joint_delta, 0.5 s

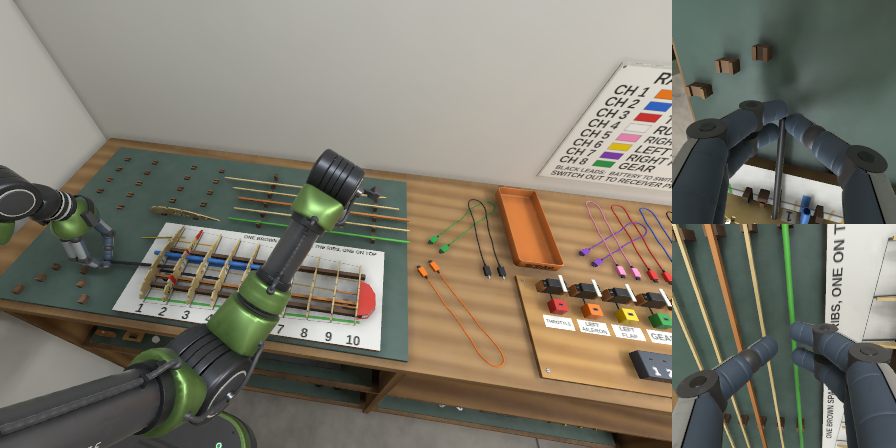R joints 16 25 95 21 -76 156, 667 -344 101, 14 3 -99, -97 -19 -14, 9, tips 0 -14 146, 12 12 147, -12 13 147. L joints -15 -6 129 -8 -95 -155, 403 125 44, -19 -13 -97, 96 17 -21, 0, tips 0 10 145, 12 -6 145, -12 -10 147. Torso joints 619. Base. Camera 225 -468 650, 59 17 -79, 33 -94 4

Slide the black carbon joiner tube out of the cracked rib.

R500500500500500500501t500500500i500500500m500500500 L535475496556552503499t500497499i500500501m500505498 B500500500
